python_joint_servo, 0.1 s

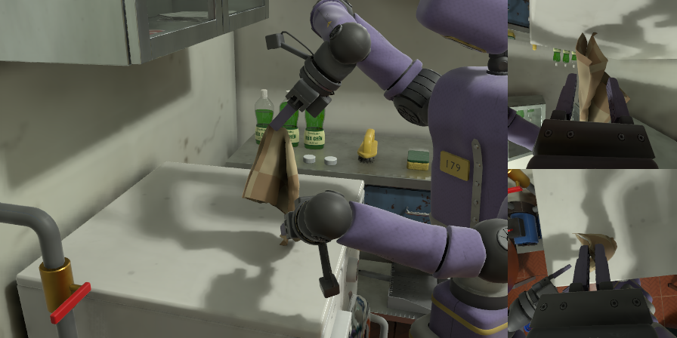R joints 146 34 -116 114 92 -98 -65, 379 -166 1105, 44 -47 -76, -73 -68 0, 7. L joints 68 15 -54 70 105 -78 -65, 397 -70 947, -26 -80 -54, 95 -31 0, 38. Torso joints 324. Camera 813 580 1358, -42 -83 -37, -89 46 -2
right.servo_j([2.550, 0.597, -2.016, 1.991, 1.610, -1.713, -1.139])
right.gripper.move(0.007)
left.servo_j([1.182, 0.257, -0.938, 1.228, 1.835, -1.369, -1.135])
left.gripper.move(0.038)
torso.move(0.324)

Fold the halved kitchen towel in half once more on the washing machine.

right.servo_j([2.550, 0.596, -2.015, 1.990, 1.611, -1.713, -1.139])
left.servo_j([1.166, 0.241, -0.950, 1.236, 1.815, -1.343, -1.127])
